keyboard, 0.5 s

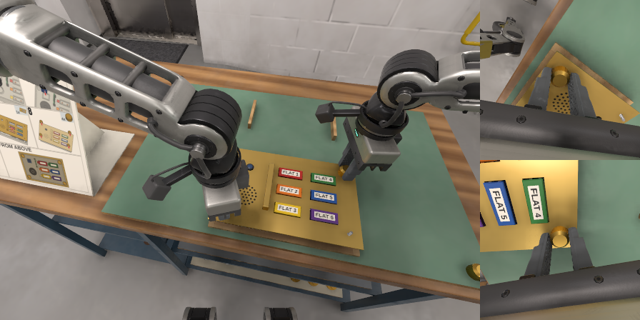R 223 386 266, 0 100 0, 4 0 100, 24. L -33 386 181, 0 100 0, -22 0 98, 24. Base. Head 0 53. Camera 449, 0 80 60, 100 0 0

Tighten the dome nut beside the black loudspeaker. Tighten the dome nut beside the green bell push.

R> z10 L> z10
